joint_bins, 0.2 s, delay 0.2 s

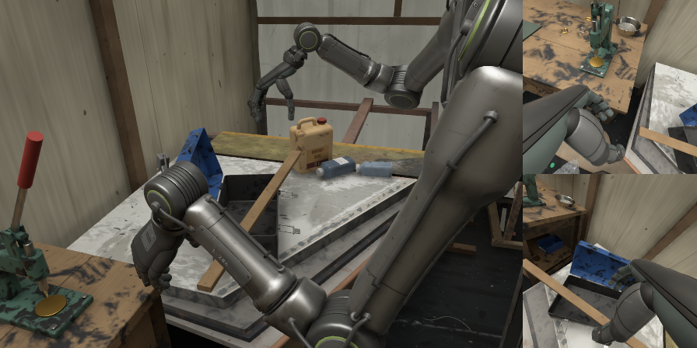R joints 19 41 111 48 -89 17, 599 -392 1039, -10 14 -99, 99 13 -9, 87, tips 18 3 148, 25 109 149, 5 109 149, -15 110 145, -33 111 128. L joints 17 11 112 22 -100 65, 599 198 967, -4 -65 -76, -74 -50 46, 60, tips 18 -17 148, 25 -95 149, 5 -95 149, -15 -95 145, -33 -98 130. Torso joints 878. Camera 171 779 1505, 33 -82 -47, -93 -35 -5

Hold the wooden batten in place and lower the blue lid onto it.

142 114 110 119 124 120 195 128 128 128 128 128 128 128 128 128 128 128 128 128 128 128 120 126 125 136 138 149 135 128 128 128 128 128 128 128 128 128 128 128 128 128 128 128 128
